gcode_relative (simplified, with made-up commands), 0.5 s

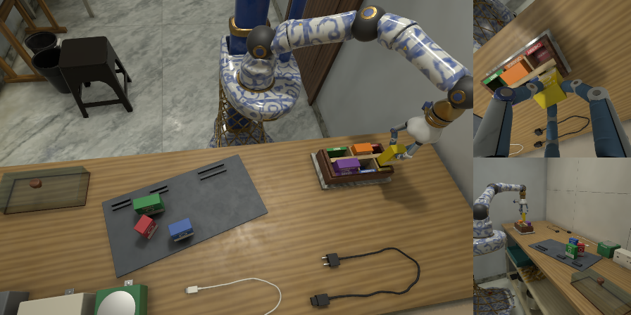R 493 390 955, -1 -1 -100, 87 48 -1, 35, tips 0 -25 147, 22 12 146, -23 13 146. Base. Camera 839 -234 1610, -49 12 -87, 14 99 6

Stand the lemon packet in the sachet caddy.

G91 G1 X-1.5 Y-1.9 Z-9.4 A0.0 B0.0 C0.0 S19.8
